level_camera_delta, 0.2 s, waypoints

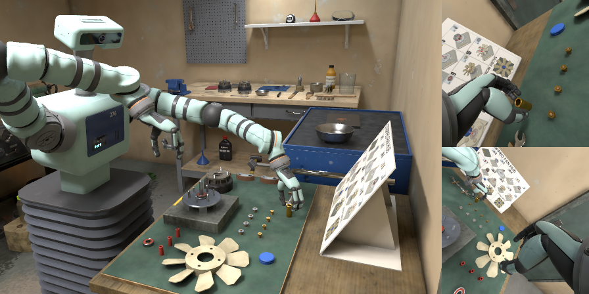R -145 308 862, 0 100 0, 93 0 -37, 31, tips 12 9 104, 13 69 105, 5 37 62. L 187 533 991, 0 100 0, -61 0 79, 30, tips 12 -18 104, 20 -61 105, 5 -60 105. Base. Camera 583, -1 32 95, 100 4 0

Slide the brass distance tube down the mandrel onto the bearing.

R500500500500500500499t500500500i500499500 L500500500500500500491t501496500i500505500m500505500 B500500500
